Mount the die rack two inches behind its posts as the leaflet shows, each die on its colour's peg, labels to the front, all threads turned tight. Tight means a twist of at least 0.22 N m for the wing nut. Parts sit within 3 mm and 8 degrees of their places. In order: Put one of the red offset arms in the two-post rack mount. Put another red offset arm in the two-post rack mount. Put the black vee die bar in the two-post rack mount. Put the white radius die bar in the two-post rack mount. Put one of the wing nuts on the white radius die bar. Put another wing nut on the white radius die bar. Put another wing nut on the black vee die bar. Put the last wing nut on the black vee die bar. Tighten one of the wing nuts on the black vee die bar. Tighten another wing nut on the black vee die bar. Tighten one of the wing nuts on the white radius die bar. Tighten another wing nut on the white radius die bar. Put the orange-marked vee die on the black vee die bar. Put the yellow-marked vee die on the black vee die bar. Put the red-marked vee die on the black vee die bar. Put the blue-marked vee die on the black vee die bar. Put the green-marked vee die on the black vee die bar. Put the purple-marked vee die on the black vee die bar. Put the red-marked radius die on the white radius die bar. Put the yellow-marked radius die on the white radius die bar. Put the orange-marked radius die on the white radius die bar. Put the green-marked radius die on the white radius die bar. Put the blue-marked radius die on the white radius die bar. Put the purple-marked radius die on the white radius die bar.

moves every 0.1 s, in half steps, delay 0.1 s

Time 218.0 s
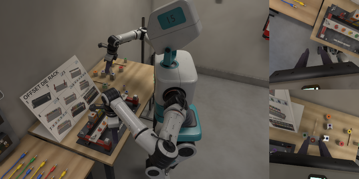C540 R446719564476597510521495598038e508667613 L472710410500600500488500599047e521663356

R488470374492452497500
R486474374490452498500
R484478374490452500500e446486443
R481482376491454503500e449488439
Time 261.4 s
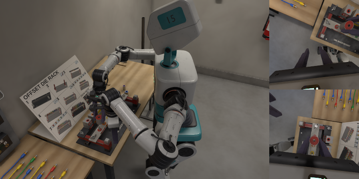C540 R446722447491597477408501539039e477664534 L472710409500600500488500599047e521663356

R492514499
R498504502
hold
hold
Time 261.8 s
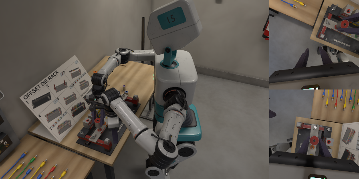C540 R444725446490597477408500539039e477666532 L472710410500600500488500599047e521663356

hold
hold
hold
R500500502
hold
R500498500
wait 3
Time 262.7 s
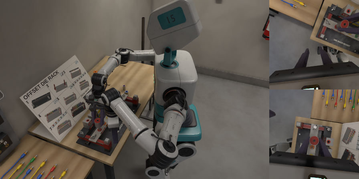C540 R444725446490597477408500539039e477667532 L472710410500600500488500599047e521663356

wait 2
R502506500
R504514501
R502518500
R500518500
R500524500
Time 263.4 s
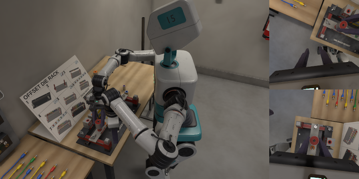C540 R445729446490597477408500539039e477669532 L472710410500600500488500599047e521663356

R500528500
R500524500
R500514502
R502506502
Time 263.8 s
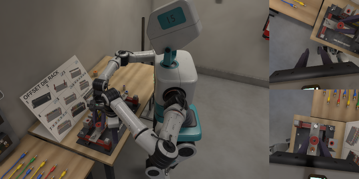C540 R445734446490597477408500539039e476671533 L472710410500600500488500599047e521663356

hold
hold
R500502500502500500510
hold
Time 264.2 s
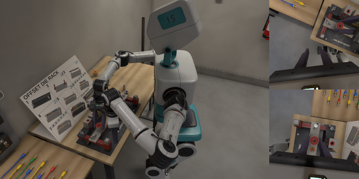C540 R445735446490597477408500539039e476671532 L472710410500600500488500599047e521663356

hold
hold
hold
hold
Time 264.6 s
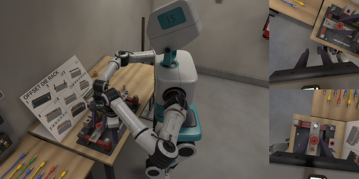C540 R445735446490597477408500539049e476671532 L472710410500600500488500599047e521663356

R500486500
R500468500
R501442506
R501428516500500500503
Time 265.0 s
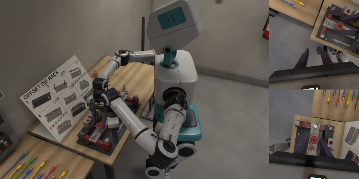C540 R445730446490597477408500539049e476670532 L472710410500600500488500599047e521663356

R502438541502498500500
R503460567502494500500
R505480596502492498500
R507496619506492499500
